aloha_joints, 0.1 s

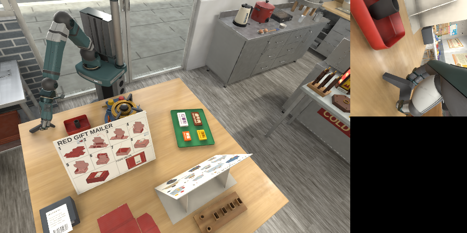R joints -15 23 114 -4 -48, 633 134 43, 43 -35 -83, 63 78 -1, 34, tips 15 22 124, 24 71 125, 6 72 125. Torso joints 475. Base. Camera 980 984 1007, -63 -17 -76, -41 90 13
[-0.255, 0.398, 1.983, -0.077, -0.838, 0.36, 0.015, 0.022, 0.124, 0.024, 0.071, 0.125, 0.006, 0.072, 0.125, 0.475, 0.000, 0.000, 0.000]

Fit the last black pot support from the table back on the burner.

[-0.254, 0.399, 1.983, -0.078, -0.839, 0.30, 0.015, 0.026, 0.125, 0.024, 0.066, 0.125, 0.006, 0.067, 0.125, 0.475, 0.000, 0.000, 0.000]
